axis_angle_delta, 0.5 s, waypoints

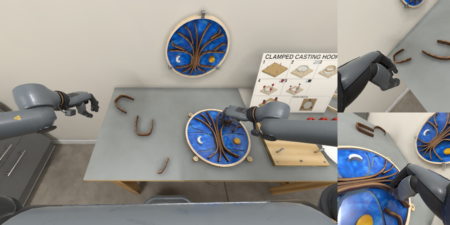R 470 -282 41, 4 8 -100, 74 67 8, 0, tips 16 38 123, 24 54 125, 6 54 124, -14 42 57. L 482 328 134, 0 0 -100, -96 26 0, 15, tips 17 -31 124, 25 -62 125, 6 -62 124, -13 -41 67. Base. Camera 124 -1 609, 59 -1 -81, -2 -100 0

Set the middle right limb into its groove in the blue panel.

right position: 0.1 0.0 -1.1; rotation: 0.12 -0.73 -0.68 0.1; gripper: 0.0; thumb: 0.5 2.8 -1.3; index: -0.1 -1.8 -0.8; middle: 0.0 -1.2 -0.7; ring: 0.0 -0.1 0.0
left position: 0.0 0.0 0.0; gripper: 1.6; thumb: -0.1 0.0 0.0; index: 0.1 0.0 0.0; ring: 0.0 0.0 0.0
base: 0.0 0.0 0.0
